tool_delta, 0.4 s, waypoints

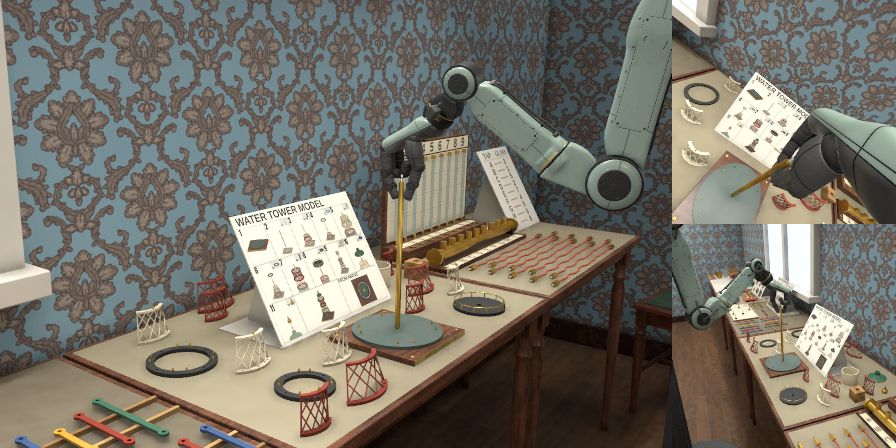R 139 260 1472, 0 100 0, -80 0 59, 3, tips 21 39 149, 21 70 150, 8 52 87, -13 49 78. Base. Camera 1348, 0 22 98, 100 -1 0

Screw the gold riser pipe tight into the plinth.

R500500500500500500497t486506500i514494500m500500500r500500499 B500500500
